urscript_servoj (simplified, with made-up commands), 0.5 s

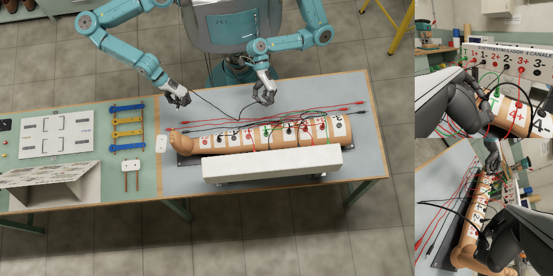R joints 42 79 -51 136 64 -46 -20, 389 -250 233, 37 -14 -92, 34 94 -1, 1, tips 17 35 106, 18 57 108, 7 45 65. L joints 21 24 -66 129 -36 -94 122, 411 68 193, 61 -41 -68, -67 -73 -16, 1, tips 18 -35 106, 18 -58 108, 7 -44 65. Torso joints 390. Base. Camera 1070 14 1808, -32 -10 -94, 8 99 -13
right: servoj([0.7269, 1.3837, -0.8924, 2.3691, 1.1130, -0.7968, -0.3435])
right: rq_move(251)
right: set_thumb([0.017, 0.035, 0.106])
right: set_index([0.018, 0.057, 0.108])
right: set_middle([0.007, 0.045, 0.065])
left: servoj([0.3708, 0.4169, -1.1571, 2.2470, -0.6259, -1.6408, 2.1221])
left: rq_move(252)
left: set_thumb([0.018, -0.035, 0.106])
left: set_index([0.018, -0.058, 0.108])
left: set_middle([0.007, -0.044, 0.065])
set_torso([0.390])
set_base([0.000, 0.000, 0.0000])

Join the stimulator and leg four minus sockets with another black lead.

right: servoj([0.9381, 1.1630, -0.8544, 2.1116, 1.5416, -1.0245, -0.8607])
right: rq_move(255)
right: set_thumb([0.018, 0.039, 0.105])
right: set_index([0.019, 0.053, 0.105])
right: set_middle([0.007, 0.045, 0.064])
left: servoj([0.3630, 0.1601, -1.1749, 1.9638, -0.8592, -1.5472, 2.4865])
left: rq_move(255)
left: set_thumb([0.018, -0.037, 0.105])
left: set_index([0.019, -0.056, 0.107])
left: set_middle([0.007, -0.044, 0.066])
set_torso([0.389])
set_base([0.000, 0.000, 0.0001])
